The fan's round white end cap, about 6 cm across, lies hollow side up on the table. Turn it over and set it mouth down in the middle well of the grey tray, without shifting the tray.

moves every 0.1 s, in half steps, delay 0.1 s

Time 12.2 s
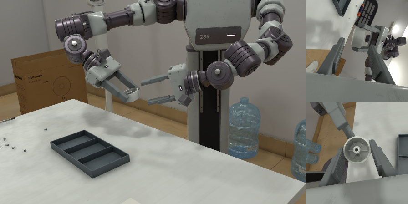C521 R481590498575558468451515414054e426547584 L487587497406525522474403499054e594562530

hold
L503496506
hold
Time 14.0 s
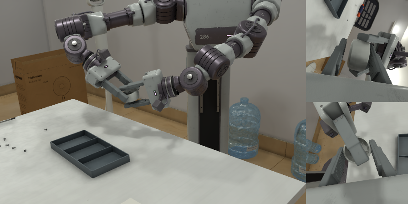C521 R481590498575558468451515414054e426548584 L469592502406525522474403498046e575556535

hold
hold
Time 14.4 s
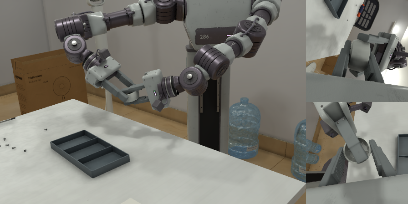C521 R481590498575558468451515414054e426547584 L468592502406525523474403498027e575556536

R503500502500500500524
hold
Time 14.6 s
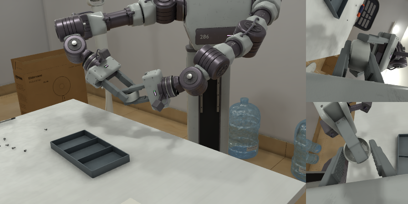C521 R481590498575558468451515414054e426547584 L468592502406525522474403498026e575556536

L504496505500500500504
L503498506
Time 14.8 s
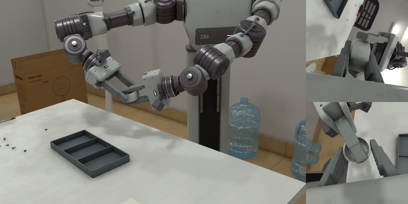C521 R481590498575558468451515414060e426548584 L468592501406525522474403498026e575556536

L503498506
hold
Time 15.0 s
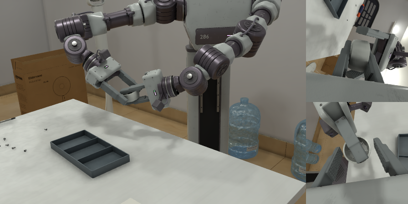C521 R481590498575558468451515414077e426548584 L468592501406525523474403498026e575556536

R501496503500500500526 L504498505495500502500
L504496505466508508500e520508493
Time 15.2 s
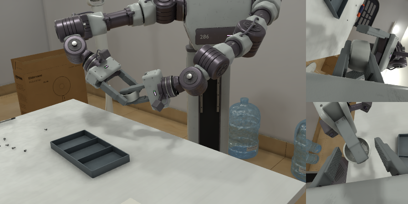C521 R481590498575558468451515414078e426548584 L468592501406525523474403498026e575556536

R503496504498500499500 L504498505434516516500
R503498502 L505498507409524522500
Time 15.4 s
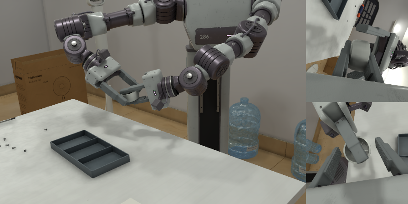C521 R481590498575558468451515414084e426548584 L468592501406525522476403507026e577557535

L503496506397528524500
L503496504389530527500
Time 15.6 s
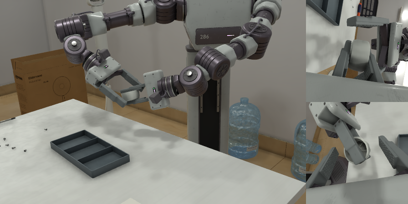C521 R481590498575558467451515414101e426548584 L468592502406525522484408537026e580557533

L503496504388530528500
L503498502389530527500
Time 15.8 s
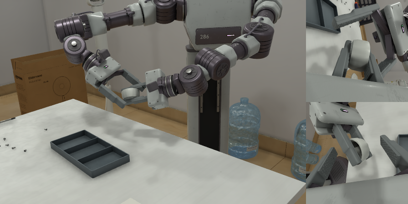C521 R481590498575558467451515414104e426548584 L468592502406525522497429570026e582557532

R503496502 L503498502389530527500
L503498504389530527500
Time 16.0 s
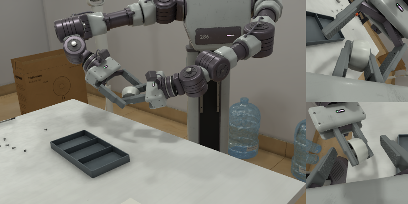C521 R481590498575557467451515414104e426548584 L468592502406525522511462592026e583556532

R501496503498500499460 L502496505389530527500
L503496504389528527500
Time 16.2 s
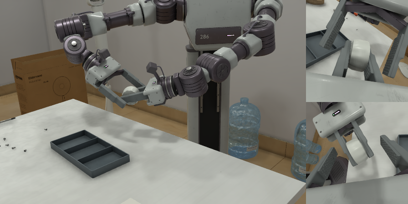C521 R481590498575558467451515414104e426548584 L468592502406525522523501597026e584555531

L503496504388530528500
L503496504388530528500
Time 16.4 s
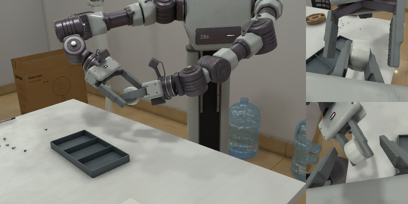C521 R481590498575557467451515414097e426548585 L468592502406526522531539587026e584553531

R503498502 L503498502391530526500
L503498502398526525500
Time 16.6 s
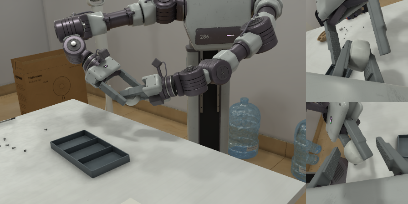C521 R481590498575557467451514414080e426548585 L468592502406525522533572561026e583552531

L503496504412524522500
L503496504444514514500
